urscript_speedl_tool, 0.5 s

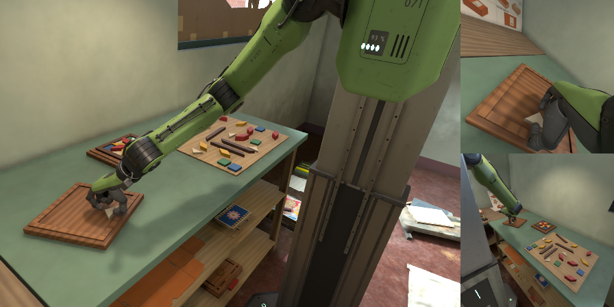R -283 548 639, -1 100 -1, -97 -1 24, 18, tips 17 24 107, 17 70 108, 6 43 71, -10 40 64. Base. Camera 572, 4 47 88, 100 -9 0

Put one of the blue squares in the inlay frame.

speedl(in_tool([-0.022, -0.040, -0.049, 0.00, 0.01, 0.27]), a=5)
rq_move(209)
set_thumb([0.000, 0.000, 0.000])
set_index([0.000, 0.000, 0.000])
set_middle([0.000, 0.000, 0.002])
set_ring([0.000, 0.000, 0.000])
set_base([0.000, 0.000, 0.000])
